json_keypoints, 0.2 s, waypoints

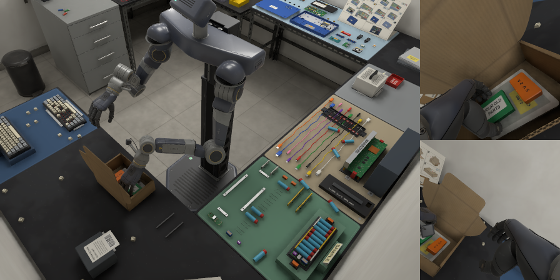R 476 -175 1030, 32 6 -95, 94 8 32, 52, tips 15 14 124, 21 80 125, 4 80 125, -13 81 122, -28 82 109. L 539 46 815, 0 0 -100, -100 0 0, 63, tips 15 -7 124, 21 -86 125, 4 -86 125, -13 -86 122, -28 -89 109. Base. Camera 937 832 2075, -51 -42 -75, -67 75 3
{"right": {"points": [437.5, -181.9, 1143.5, 442.1, -177.9, 1018.4, 509.7, -172.0, 1041.6], "thumb": [14.9, 13.5, 124.5], "index": [20.7, 80.5, 125.2], "middle": [3.5, 80.0, 125.4], "ring": [-12.6, 80.6, 121.9], "little": [-27.6, 82.4, 109.5]}, "left": {"points": [539.8, 46.0, 935.1, 497.6, 46.3, 815.3, 580.9, 46.4, 814.9], "thumb": [14.8, -7.5, 124.4], "index": [20.8, -85.9, 125.4], "middle": [3.9, -85.7, 125.0], "ring": [-12.8, -86.5, 121.8], "little": [-27.7, -88.6, 109.4]}, "base": [0.0, 0.0, 0.000]}

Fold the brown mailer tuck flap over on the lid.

{"right": {"points": [456.2, -154.6, 1171.7, 454.6, -138.9, 1048.3, 518.0, -134.2, 1065.7], "thumb": [14.8, 15.5, 124.5], "index": [20.7, 77.5, 125.2], "middle": [3.5, 78.1, 125.3], "ring": [-12.6, 78.2, 121.8], "little": [-27.6, 80.9, 109.4]}, "left": {"points": [540.2, 46.2, 958.4, 498.0, 46.4, 838.6, 581.3, 46.5, 838.2], "thumb": [14.6, -7.7, 124.4], "index": [20.8, -86.1, 125.4], "middle": [4.0, -85.8, 125.0], "ring": [-12.7, -86.7, 121.8], "little": [-27.7, -89.5, 109.5]}, "base": [0.0, 0.1, 0.000]}
